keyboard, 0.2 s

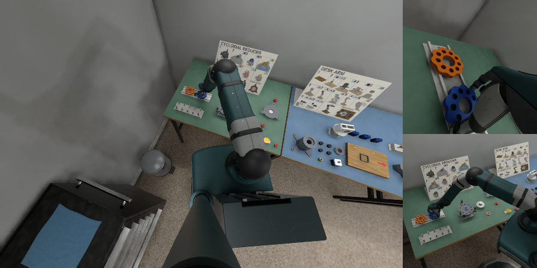R 3 899 702, 0 100 0, -23 0 97, 52, tips 15 1 125, 15 93 126, 7 44 70. Base. Camera 926, 0 93 36, 100 0 0

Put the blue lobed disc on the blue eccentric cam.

> x16 thumb 0 3 0 index 0 -2 0 middle 0 0 -1
